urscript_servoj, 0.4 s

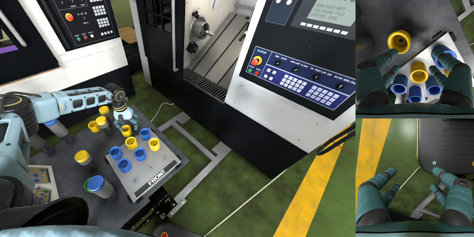R joints 8 15 -114 32 6 -15 17, 87 -234 509, 0 0 -100, 0 100 0, 63, tips 19 -40 131, 19 40 131, -19 40 131, -19 -40 131. L joints 77 62 -102 78 -92 65 -54, 500 409 915, 3 0 -100, 31 -95 1, 60, tips 19 38 130, 19 -38 131, -19 -38 131, -19 38 131. Torso joints 811. Base. Head 17 49. Camera 127 24 1508, 63 19 -75, 30 -96 0
servoj([0.1471, 0.2682, -1.9891, 0.5630, 0.1099, -0.2608, 0.2965]) # right
rq_move(111) # right
set_thumb([0.019, -0.040, 0.131]) # right
set_index([0.019, 0.040, 0.131]) # right
set_middle([-0.019, 0.040, 0.131]) # right
set_ring([-0.019, -0.040, 0.131]) # right
servoj([1.3491, 1.0784, -1.7778, 1.3674, -1.6079, 1.1265, -0.9450]) # left
rq_move(119) # left
set_thumb([0.019, 0.038, 0.130]) # left
set_index([0.019, -0.038, 0.131]) # left
set_middle([-0.019, -0.038, 0.131]) # left
set_ring([-0.019, 0.038, 0.131]) # left
set_torso([0.811])
set_base([0.000, 0.000, 0.0000])
set_head([0.3001, 0.8500])

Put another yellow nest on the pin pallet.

servoj([0.1466, 0.2684, -1.9883, 0.5626, 0.1082, -0.2604, 0.2972]) # right
set_thumb([0.019, -0.039, 0.131]) # right
servoj([1.2942, 1.0153, -1.7565, 1.1258, -1.5253, 1.1240, -1.0849]) # left
rq_move(117) # left
set_index([0.019, -0.039, 0.131]) # left
set_base([0.000, 0.000, -0.0001])
